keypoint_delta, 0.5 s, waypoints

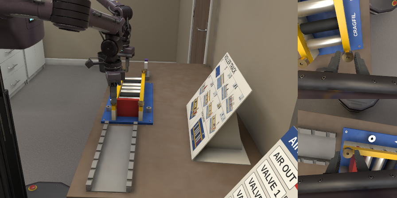R -126 478 1046, 0 100 0, -23 0 97, 32. L -121 493 1444, 0 100 0, -97 0 26, 32. Base. Camera 573, 1 42 91, 100 -3 0

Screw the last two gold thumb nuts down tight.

R500500500536500529465500471 L499500500516500448487500551 B500500500
